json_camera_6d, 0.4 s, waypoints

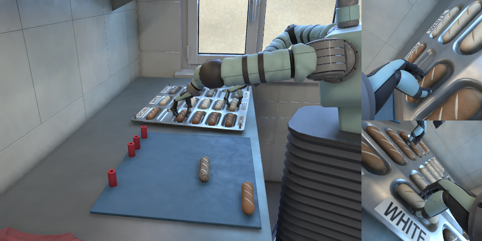R 244 -74 1433, 1 92 38, -97 -8 22, 27, tips 13 19 105, 18 59 105, 4 57 105. L 6 -27 1325, 1 92 38, 97 8 -23, 28, tips 13 -19 104, 18 -60 105, 4 -60 105. Base. Camera 1270, -1 -92 -39
{"right": {"position": [0.244, -0.074, 1.433], "rotation": [-0.229, 0.374, -0.899, -0.973, -0.080, 0.215], "gripper": 0.027, "thumb": [0.013, 0.019, 0.105], "index": [0.018, 0.059, 0.105], "middle": [0.004, 0.057, 0.105]}, "left": {"position": [0.006, -0.027, 1.325], "rotation": [0.239, -0.374, 0.896, 0.971, 0.078, -0.227], "gripper": 0.028, "thumb": [0.013, -0.019, 0.104], "index": [0.018, -0.060, 0.105], "middle": [0.004, -0.060, 0.105]}, "base": [0.000, 0.000, 0.000]}

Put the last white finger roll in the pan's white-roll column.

{"right": {"position": [0.244, -0.090, 1.426], "rotation": [-0.229, 0.374, -0.899, -0.973, -0.078, 0.216], "gripper": 0.043, "thumb": [0.013, 0.011, 0.104], "index": [0.018, 0.066, 0.105], "middle": [0.004, 0.067, 0.105]}, "left": {"position": [0.005, -0.043, 1.319], "rotation": [0.240, -0.375, 0.896, 0.971, 0.077, -0.228], "gripper": 0.040, "thumb": [0.013, -0.013, 0.104], "index": [0.018, -0.066, 0.105], "middle": [0.004, -0.067, 0.105]}, "base": [0.000, 0.000, 0.000]}
